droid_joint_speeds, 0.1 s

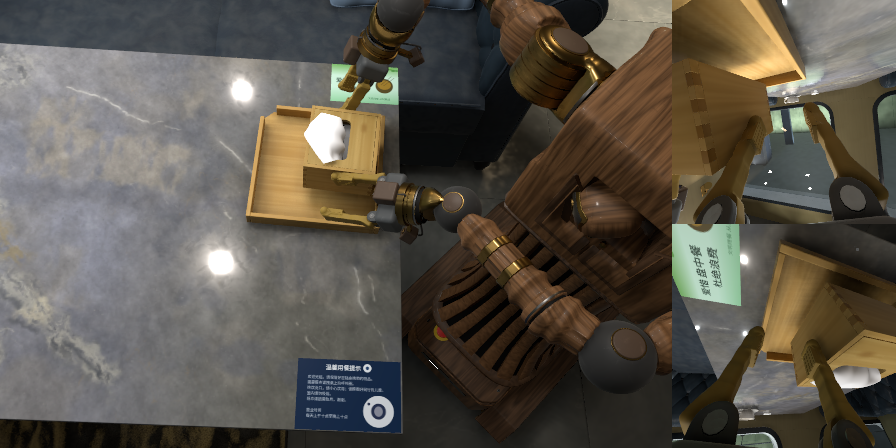R joints 111 122 90 142 84 93 -115, 243 -479 108, 33 -12 -94, 70 70 15, 49. L joints 91 -18 79 84 25 40 -96, 395 -348 105, 44 -80 -41, 85 51 -9, 49. Torso joints 238. Camera 743 -56 1024, -31 -25 -92, -73 68 6

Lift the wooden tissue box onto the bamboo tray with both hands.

[-0.06, 0.07, -0.21, 0.03, -0.19, -0.19, -0.02, 0.50, -0.16, 0.01, -0.09, -0.02, -0.19, -0.06, 0.06, 0.50, 0.000]
